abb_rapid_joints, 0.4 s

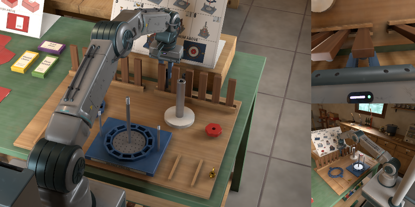R joints -2 65 -13 53 13 64 -10, 746 -47 81, 0 0 -100, 0 100 0, 20. Torso joints 545. Base. Camera -614 -482 1186, 71 25 -66, 33 -94 1
MoveAbsJ [-1.9,64.6,-13.5,52.5,13.3,64.2,-10.0], vmax, fine, tool0;
g_MoveTo 19.9;
Set_torso [544.6];
Set_base [0.0,0.0,0.0];

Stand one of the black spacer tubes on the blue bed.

MoveAbsJ [-1.8,60.9,-13.7,51.1,12.6,69.1,-9.6], vmax, fine, tool0;
g_MoveTo 11.5;
Set_base [-0.1,0.0,0.0];
